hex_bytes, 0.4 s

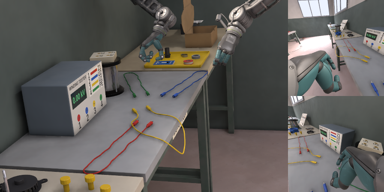R -6 501 1969, 13 88 -46, -97 1 -26, 12, tips 17 28 107, 18 66 107, 6 44 75, -10 40 66. L 232 500 1837, -47 88 9, 20 1 98, 11, tips 17 -28 106, 17 -66 108, 6 -43 75, -10 -40 66. Base. Camera 1422, -3 31 95, 100 9 0

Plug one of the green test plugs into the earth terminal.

800800800800800800DED800800800800800800800800800800800800800800800800800800E188008008008008008008008008008008008009F9878565
